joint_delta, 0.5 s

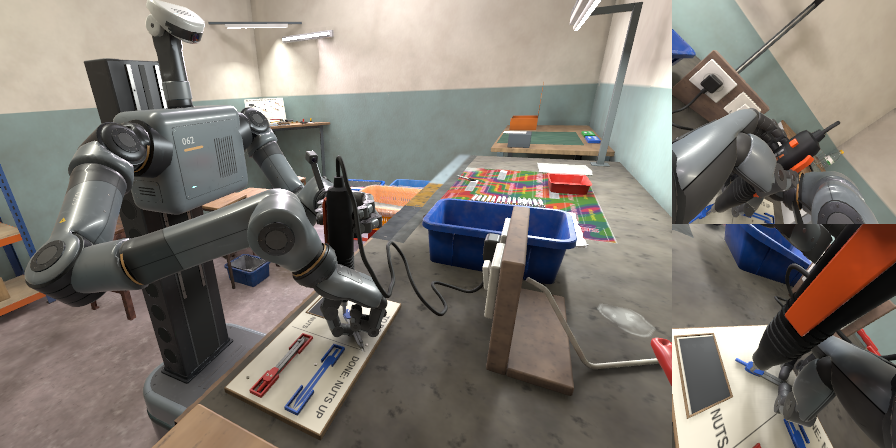R joints 32 51 -22 98 62 -70 -2, 644 -266 12, -1 -1 -100, 84 54 -2, 0, tips 17 34 108, 24 53 109, 6 45 63, -13 39 58. L joints 36 3 -45 89 -15 -21 132, 601 -225 185, 14 -99 3, -99 -14 -2, 37, tips 17 -21 124, 26 -75 125, 6 -75 124, -13 -38 60. Torso joints 501. Base. Camera 816 -664 370, -42 83 -37, 90 43 -5

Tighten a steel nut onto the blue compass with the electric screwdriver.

R499500500500501501498501t501508496i499492495m500500500r500501500 L502500500498502502500485t505465488i498518495m500517495r500500499 B500500500
